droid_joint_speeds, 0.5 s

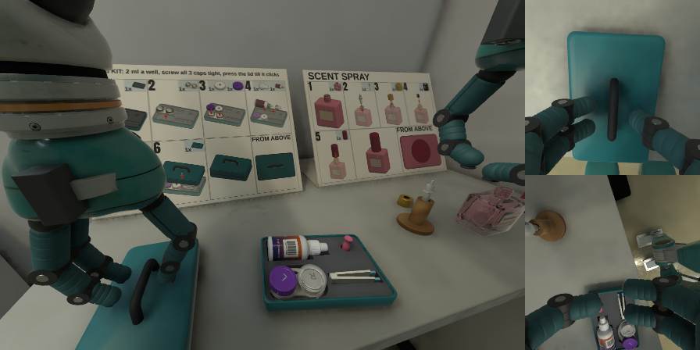R joints 46 69 -10 144 97 -115 -87, 287 -261 148, -3 1 -100, -95 29 4, 17, tips 0 -17 130, 12 16 131, -12 16 131. L joints 137 36 -129 126 -82 36 9, 337 69 49, 0 1 -100, -1 -100 -1, 30, tips 0 24 146, 12 -23 147, -12 -23 147. Torso joints 446. Base. Head -14 26. Camera 194 -23 218, 87 -22 -44, -25 -97 0

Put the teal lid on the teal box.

[0.00, 0.00, 0.00, 0.00, 0.00, 0.00, 0.00, 0.86, 0.000, 0.000, 0.000, 0.000, 0.000, 0.000, 0.000, 0.000, 0.000, -0.01, 0.00, 0.00, 0.00, -0.01, 0.00, 0.01, 0.80, 0.000, -0.007, 0.000, 0.000, 0.009, 0.001, 0.000, 0.009, 0.000, 0.000, 0.000, 0.000, 0.000, 0.00, 0.00]
